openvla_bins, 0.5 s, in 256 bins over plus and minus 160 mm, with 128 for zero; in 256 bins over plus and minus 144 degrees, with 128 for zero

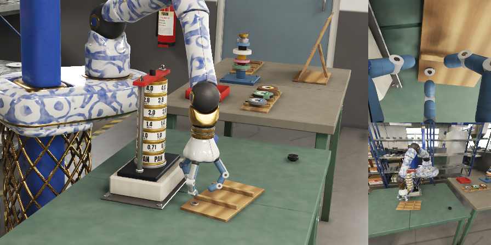R 38 177 1588, -5 96 28, 61 25 -75, 47, tips 0 -32 134, 27 16 134, -27 16 134. Base. Camera 1384, 4 -96 -28

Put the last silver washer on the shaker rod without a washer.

121 135 112 128 128 128 46 128 133 129 124 125 128 134 125 128 128 128 128
